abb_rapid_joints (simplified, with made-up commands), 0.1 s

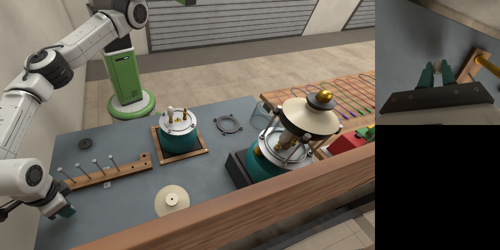R joints 72 77 -91 44 -98 80 48, 778 -458 51, 0 0 -100, -97 -26 0, 23. Torso joints 441. Base. Camera 1107 -257 637, -54 39 -75, 55 83 4
MoveAbsJ [71.9,77.1,-91.0,43.5,-98.3,79.7,47.5], v10, fine, tool0;
g_MoveTo 23.4;
Set_torso [440.6];
Set_base [0.0,0.0,0.0];

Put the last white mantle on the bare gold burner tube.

MoveAbsJ [76.1,80.3,-91.2,57.2,-97.6,83.6,56.7], v600, fine, tool0;
g_MoveTo 22.2;
Set_base [0.0,-0.1,0.0];
